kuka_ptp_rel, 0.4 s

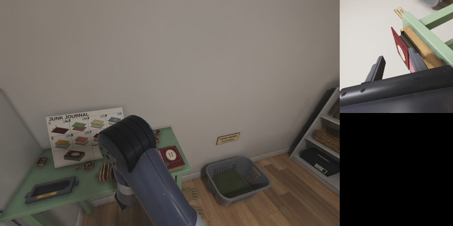R joints -31 43 116 -81 75 74, 430 -25 97, 44 -85 -30, -6 30 -95, 54. Torso joints 499. Base. Camera 23 120 696, 78 -33 -53, -39 -92 0

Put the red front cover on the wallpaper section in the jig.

PTP_REL {A1 18.50, A2 -15.73, A3 -8.78, A4 29.42, A5 -19.77, A6 -35.36}
GRIP(107.9)
